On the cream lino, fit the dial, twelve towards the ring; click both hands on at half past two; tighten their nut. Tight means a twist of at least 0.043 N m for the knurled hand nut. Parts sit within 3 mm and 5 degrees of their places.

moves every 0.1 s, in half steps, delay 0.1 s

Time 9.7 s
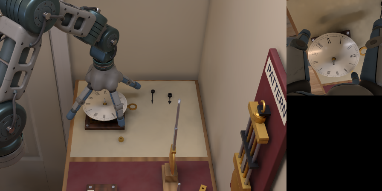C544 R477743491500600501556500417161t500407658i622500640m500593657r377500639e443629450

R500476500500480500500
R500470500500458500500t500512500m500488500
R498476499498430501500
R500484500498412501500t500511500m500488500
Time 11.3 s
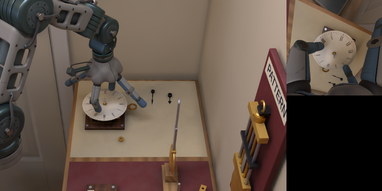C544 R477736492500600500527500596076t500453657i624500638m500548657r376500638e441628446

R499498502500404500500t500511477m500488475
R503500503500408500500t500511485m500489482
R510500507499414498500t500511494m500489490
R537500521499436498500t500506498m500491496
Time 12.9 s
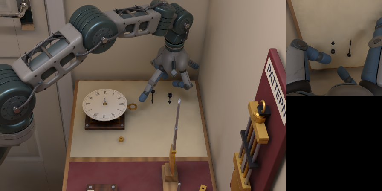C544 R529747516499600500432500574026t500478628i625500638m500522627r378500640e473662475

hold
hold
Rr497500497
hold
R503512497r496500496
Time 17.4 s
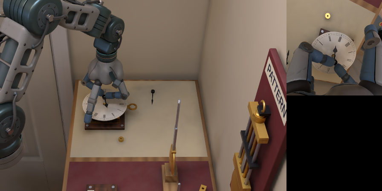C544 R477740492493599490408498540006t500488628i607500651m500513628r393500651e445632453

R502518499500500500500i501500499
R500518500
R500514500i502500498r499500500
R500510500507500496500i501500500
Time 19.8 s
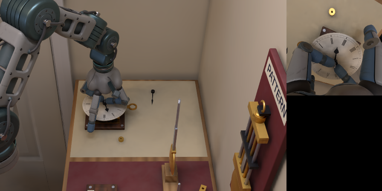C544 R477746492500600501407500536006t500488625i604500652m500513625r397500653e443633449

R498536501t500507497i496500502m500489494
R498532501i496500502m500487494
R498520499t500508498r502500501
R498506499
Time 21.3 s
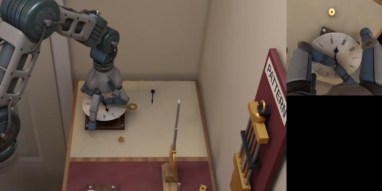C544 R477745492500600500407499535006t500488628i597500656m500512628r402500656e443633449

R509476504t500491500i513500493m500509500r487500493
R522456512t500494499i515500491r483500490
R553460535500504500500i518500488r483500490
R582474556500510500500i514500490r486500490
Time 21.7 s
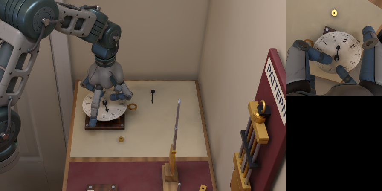C544 R479740493500600500406500535022t500479628i606500652m500520628r394500651e443631448

R595490565498528501500i511500492r489500491
R593498563499548498500
R587502559499568498500i505500496r495500495
R582502556499582498500i503500497
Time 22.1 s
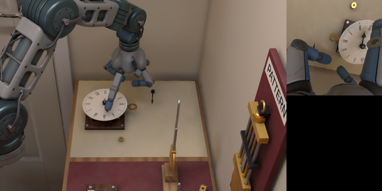C544 R497736505499600500415500553024t500479627i621500641m500522628r379500641e453638459

R575508552499590498500
R563518547501584498500
R543544534501558498500
R523566523501530498500
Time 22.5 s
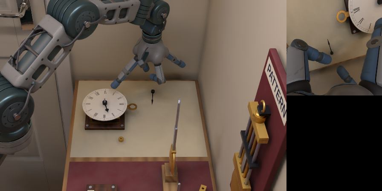C544 R513738516499600499462500592024t500478627i624500639m500522628r376500639e463648471

R508566512
R502550506502498499500
R498526501
hold
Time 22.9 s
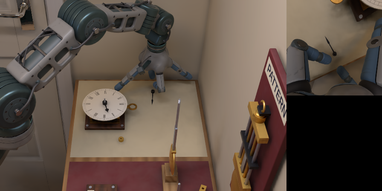C544 R516751520499600500474500597024t500479627i624500638m500522628r376500638e467656476

hold
hold
R499514498
R498528499
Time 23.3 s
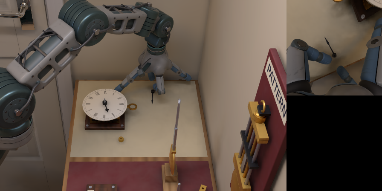C544 R516752520500600500473500596024t500478627i624500638m500522628r376500638e467656476

R498534499
R500530500
R500528500499500498500
R500524500t500505500m500494499
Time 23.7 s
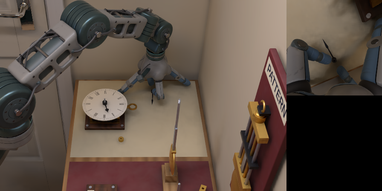C544 R516758520500600500473500596024t500479627i624500638m500522628r376500638e468659477

R498518499
Rt500505500
R498514499t500505500m500495500
Rt500505500m500495500
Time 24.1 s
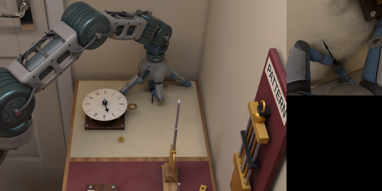C544 R516759520500600500473500596015t500483627i626500636m500517627r374500636e468660477

Rt500505500m500495500
Rt500505500m500495500
Rt500505500m500495500
Rt500500499m500499499
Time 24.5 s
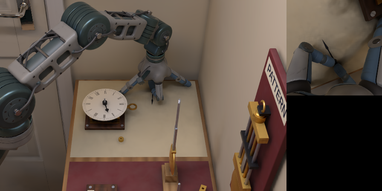C544 R516759520500600500473500596004t500489628i627500636m500512628r374500636e468660477

R498512499t500501497i496500504m500497496r503500503
R498504499t500502496i493500507m500495494r507500506
R498494499t500503497m500495495
R498486499i493500507e496498493
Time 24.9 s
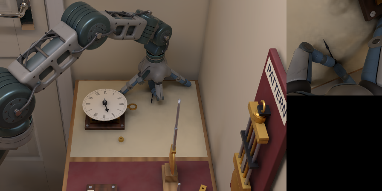C544 R516759520500600500473500596004t500489627i626500636m500511627r374500636e468660477

R500478500i493500506r507500506
R502466499500506500500i492500506r507500505
R498450501500514500500i493500505r507500505
R490432494500528500500i493500505r507500505
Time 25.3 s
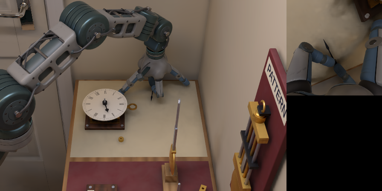C544 R516754520500600500475500597004t500489627i617500644m500511627r382500643e467658476

R482420486500540500500i493500505r507500505
R462430469500552500500i493500505r507500505
R440450457501562502500i493500505r507500504
R425472446501564502500i493500504r507500504
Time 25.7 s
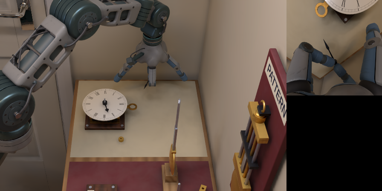C544 R512740517501600500502500600004t500489627i609500650m500511627r390500649e462647471

R419490442499564502500i496500502r508500504
R416500438499564502500
R416502438501564502500i498500501r505500503
R419500440500566500500i497500502r504500502
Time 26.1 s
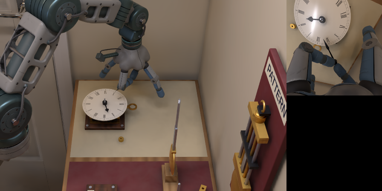C544 R495736505501600500548500588004t500489627i603500653m500511627r398500653e452635459

R424502444499566502500
R440504457499564502500
R460508470501558502500i500500499r501500501
R480512487501542502500
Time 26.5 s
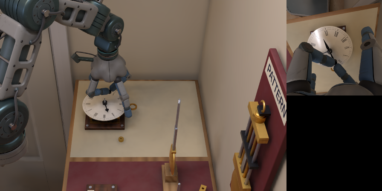C544 R480737493501600500583499555004t500489627i600500655m500511627r402500655e442627450

R493514496499526502500
R500510500499512502500i497500501
R502504499500504500500
hold
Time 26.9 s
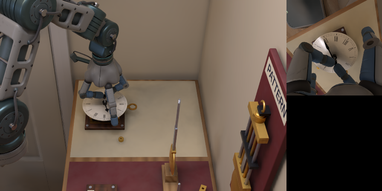C544 R477739491500600500593500536004t500489627i600500654m500511627r402500656e442627449

hold
R500502500502494499500
R500504500504490499500
R501506498504492499500
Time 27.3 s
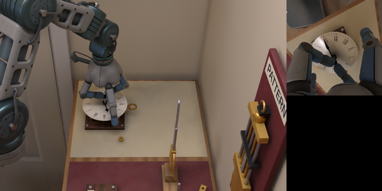C544 R477739491500600500593500537004t500489627i598500655m500511627r403500656e442627449

R501508498
R500510500
R500510500
R500512500
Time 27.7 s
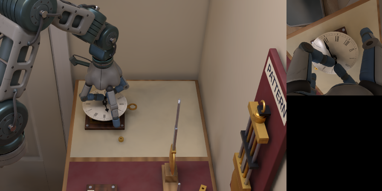C544 R477741491501600502592499540004t500489627i598500655m500511627r403500656e442627449

R500510500
R500506500
hold
hold
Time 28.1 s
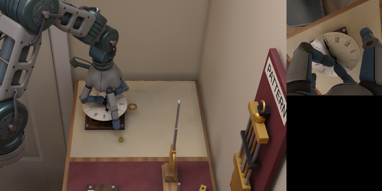C544 R477743491501600502592499540004t500489627i598500655m500511627r403500656e443628450

R500508500t500504497i501500500m500493494r499500499
R500516500t500506494i503500499m500490490r497500498
R500520500t500508494i501500500m500488489r498500499
R500528500r499500500
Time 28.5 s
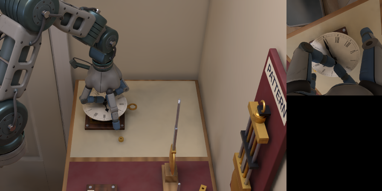C544 R477743491501600502592498540004t500488626i599500655m500511626r402500655e443628450

R500532500t500508495i498500501r501500501
R500536500r502500501
R500536500
R500532500
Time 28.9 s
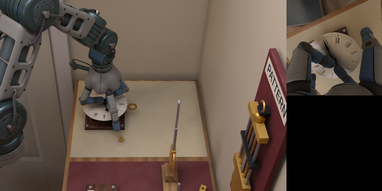C544 R477745491501600503592498540005t500489623i598500656m500512623r401500655e444629451

R502502501500500500500
Ri499500500m500488494
hold
Rt500508494m500488490
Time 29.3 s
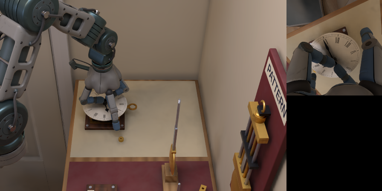C544 R477744491502600503592497540004t500489626i598500656m500512626r402500656e443628450

hold
R502506501
hold
R501502502
R500502500
R500500500
R500498500497500503500
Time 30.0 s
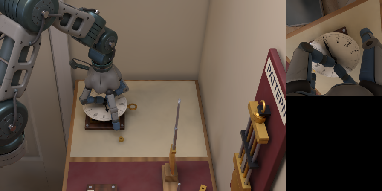C544 R477744491502600503592497540004t500489626i597500656m500512627r403500656e443628450

R500494500493500504500
R501494502m500488488
R501494502498500501500
Rm500488487
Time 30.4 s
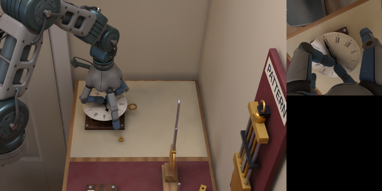C544 R477743491500600500592500540004t500489627i597500656m500511627r403500656e443629451

Rt500509491
Rt500507494m500490491
Rt500502498m500497497
Rt500499500m500501500
Rt500497500m500504500
R500494500t500494499m500506500
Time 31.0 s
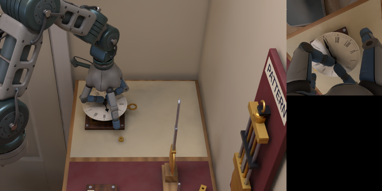C544 R477743491500600500592500540004t500488628i597500656m500511627r403500656e443628451

R500480494498498501500t500489500i512500493m500511500r487500493
R499462488498496501500t500495500i515500492m500505500r483500490
R498456471499490502500t500487501i520500488m500514500r479500486
R500464454499484502500t500482515i516500489m500522520
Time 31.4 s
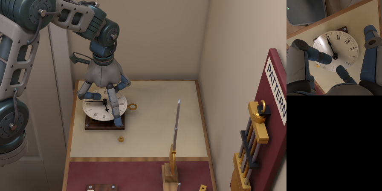C544 R477737490500600499591501542022t500479628i608500650m500520628r391500649e442627449

R502476441499482502500t500471528i512500491m500527528r489500491
R501488435497480503500t500468525i508500494m500532525
R499496432497478505500m500523513
R499500432497478505500t500485504i502500498m500518505r498500498
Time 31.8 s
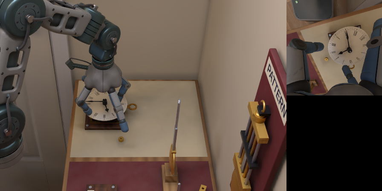C544 R477733477498600498584503555086t500446655i623500639m500551654r378500639e438624440

R499502432497478503500m500510502
R500504434497478503500m500506501r499500499
R501514437497478503500
R501526446499482502500
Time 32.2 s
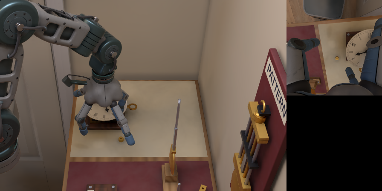C544 R477733463496600496573506568109t500436657i624500639m500564657r376500638e436623432

R499544465499490502500
R500554485
R501552496498498501500
R499540498
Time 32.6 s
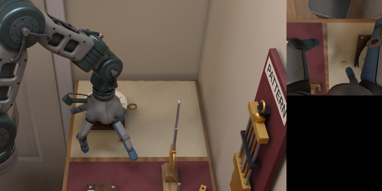C544 R477743456495600495568508573110t500436657i624500639m500564657r376500638e440624431

R498522501
hold
R500500500
hold
hold
